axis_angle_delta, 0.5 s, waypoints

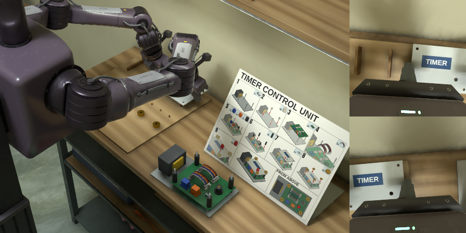R 666 -68 51, 32 -4 -95, -8 -100 1, 0. L 679 113 51, 32 -1 -95, -7 -100 -1, 0. Base. Camera -508 -1026 1307, 55 50 -66, 67 -74 0

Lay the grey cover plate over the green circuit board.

right position: -0.1 0.4 6.0; rotation: 0.93 -0.13 0.34 0.8; gripper: 0.0
left position: -0.1 -0.5 5.9; rotation: -0.88 0.01 -0.48 0.7; gripper: 0.0
base: 0.0 0.0 0.0
